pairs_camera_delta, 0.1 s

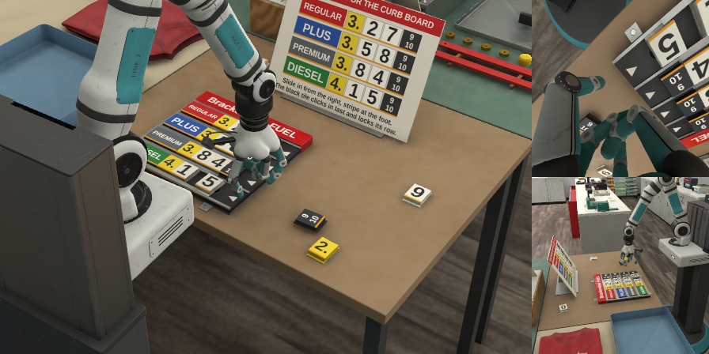R -24 7 1901, 0 78 63, 64 -48 60, 60, tips 0 -49 146, -20 7 93, 19 26 147, -19 26 146, 13 4 121. Base. Camera 1280, 0 -78 -63

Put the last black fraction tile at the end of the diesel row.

position x=+21 y=+7 z=-8 rotation rx=-0.1 ry=-14.7 rz=-12.0 grip=+1 thumb thumb_x=+0 thumb_y=+0 thumb_z=+0 index index_x=+0 index_y=+0 index_z=+1 middle middle_x=+0 middle_y=+0 middle_z=+0 ring ring_x=+0 ring_y=+0 ring_z=+0 little little_x=+2 little_y=+0 little_z=-2
